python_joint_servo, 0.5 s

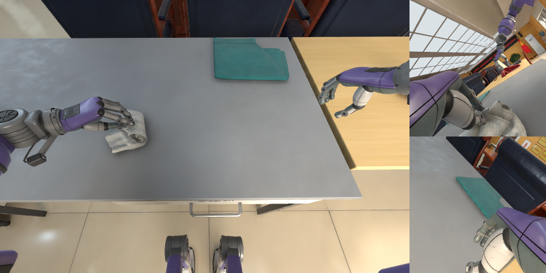R joints 16 111 -7 117 -86 23 -173, 468 -342 853, 0 -1 -100, 91 41 0, 37, tips 15 21 124, 21 72 125, 4 73 125, -12 72 121. L joints 31 69 -19 102 153 -49 -100, 438 216 816, 25 -64 -73, -26 68 -68, 0, tips 15 -40 125, 21 -55 127, 3 -51 127, -12 -47 122. Torso joints 329. Base. Head 0 60. Camera 179 0 1192, 50 0 -87, 0 -100 0
right.servo_j([0.285, 1.943, -0.118, 2.048, -1.506, 0.400, -3.028])
right.gripper.move(0.037)
right.move_thumb(0.015, 0.021, 0.124)
right.move_index(0.021, 0.072, 0.125)
right.move_middle(0.004, 0.073, 0.125)
right.move_ring(-0.012, 0.072, 0.121)
left.servo_j([0.546, 1.200, -0.329, 1.782, 2.677, -0.857, -1.754])
left.gripper.move(0.000)
left.move_thumb(0.015, -0.040, 0.125)
left.move_index(0.021, -0.055, 0.127)
left.move_middle(0.003, -0.051, 0.127)
left.move_ring(-0.012, -0.047, 0.122)
torso.move(0.329)
base.move(0.000, 0.000, 0.000)
head.move(-0.001, 1.049)

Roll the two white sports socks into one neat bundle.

right.servo_j([0.286, 1.944, -0.119, 2.049, -1.506, 0.401, -3.027])
right.move_thumb(0.015, 0.020, 0.124)
right.move_index(0.021, 0.073, 0.125)
left.servo_j([0.521, 1.189, -0.304, 1.772, 2.688, -0.867, -1.768])
left.move_thumb(0.022, -0.086, 0.096)
left.move_index(0.018, -0.023, 0.110)
left.move_middle(0.006, -0.033, 0.117)
left.move_ring(-0.012, -0.048, 0.122)
head.move(-0.001, 1.047)
